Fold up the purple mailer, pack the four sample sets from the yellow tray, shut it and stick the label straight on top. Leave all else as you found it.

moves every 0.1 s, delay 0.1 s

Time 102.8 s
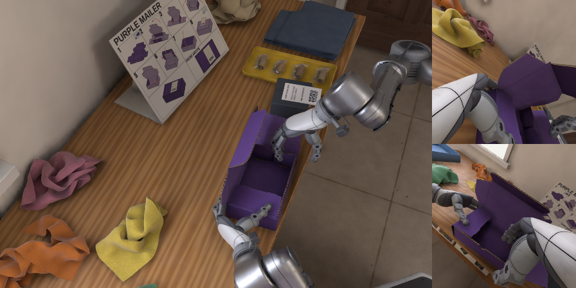C551 R551733433507598484404511524067t512510634i525593635m507595635r489596632e633709494 L516749407545512589587473460101t509510632i524397637m507388635r489387631e583772305

R520496557489492509500t500505500i500497500m500499500r500497500 Li499504501
R519495556489492509500t501518498i500489499m499494499
R519495556489492509500t500499500i500499500m500497500
R519496556489493509500t499495500i500503500
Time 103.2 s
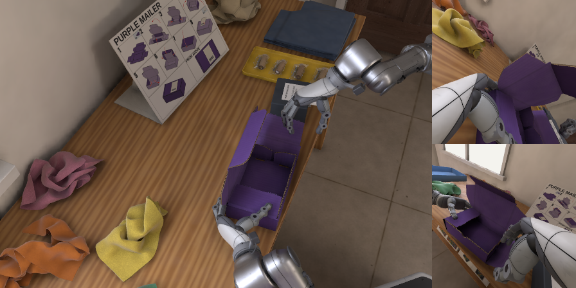C551 R558731455497595469401501512053t513518634i525586635m507590635r489590632e661712506 L516749407545512589587473460102t509510632i524396637m507388635r489387631e583772305

R514497542491495507500m500501501 Li499504501
R506498521
hold
Li500504500
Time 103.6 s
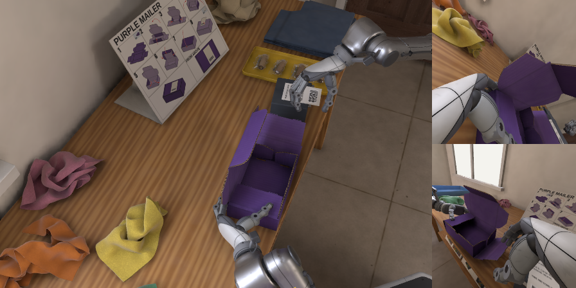C551 R564729471490590458400491504059t513514634i525588635m507589636r489589632e677712509 L516749407545513589587473460103t509511632i524395637m507387635r489387631e583772305

Li500503500
Li500501500
hold
R499502499
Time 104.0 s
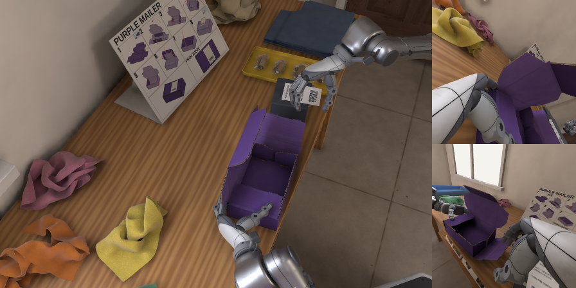C551 R564729471491590458400492505059t513514634i525589635m506589636r489589632e677711509 L516749407545513588587473460102t509510632i524396637m507387635r489387631e583772305

hold
R499502499
hold
hold
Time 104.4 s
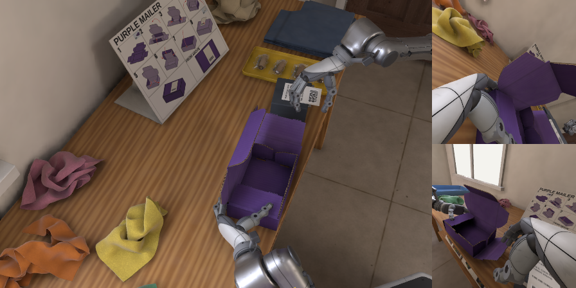C551 R564730471491590458400492505059t513514634i525589635m506589636r489589632e677712509 L516749407545513588587472460103t509510632i524396637m507387635r489387631e583772305

Li500503501
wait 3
Li499503500
hold
Li499502500
hold
Li499503501
hold
Li500503501
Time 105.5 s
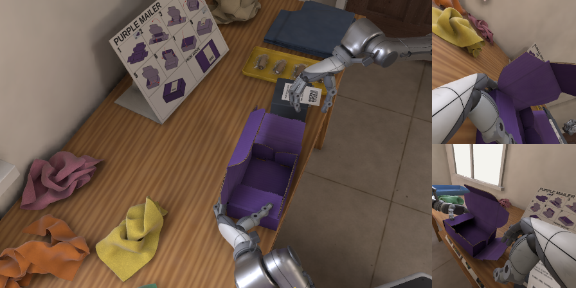C551 R564730471491590458400492505059t513514634i525589635m506589636r489589632e677712509 L516749407545512588587472460103t509510632i524396637m507387635r489387631e583772305

hold
hold
Li500503500
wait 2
Li499503501
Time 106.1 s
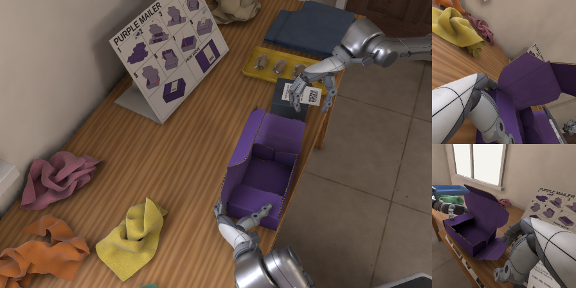C551 R564730471491590458400492505059t513514634i525589635m506589636r489589632e677712509 L516749407545512589587472460102t509510632i525396636m507387635r489387631e583772305

Li499504501
Li499503501
hold
hold
hold
